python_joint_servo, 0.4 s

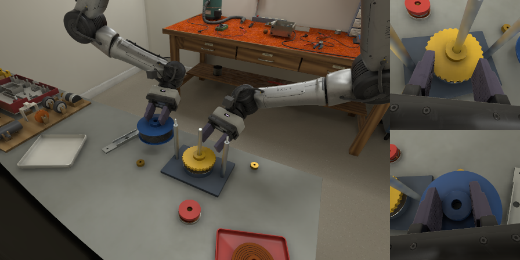R joints 16 42 -123 113 -69 -86 -69, 108 -157 116, 83 30 -48, 34 -94 1, 39. L joints -33 19 -67 96 -94 -63 -78, 58 29 91, 88 -9 -47, -10 -99 0, 52. Torso joints 754. Base. Camera 494 321 531, -62 -50 -61, -64 77 2
right.servo_j([0.274, 0.737, -2.154, 1.971, -1.203, -1.504, -1.197])
right.gripper.move(0.039)
left.servo_j([-0.582, 0.336, -1.167, 1.683, -1.637, -1.103, -1.361])
left.gripper.move(0.052)
torso.move(0.754)
base.move(0.000, 0.000, 0.000)

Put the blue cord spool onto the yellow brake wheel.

right.servo_j([0.190, 0.773, -2.135, 2.254, -1.293, -1.568, -1.482])
right.gripper.move(0.000)
left.servo_j([-0.582, 0.563, -1.171, 1.781, -1.645, -1.035, -1.271])
left.gripper.move(0.078)
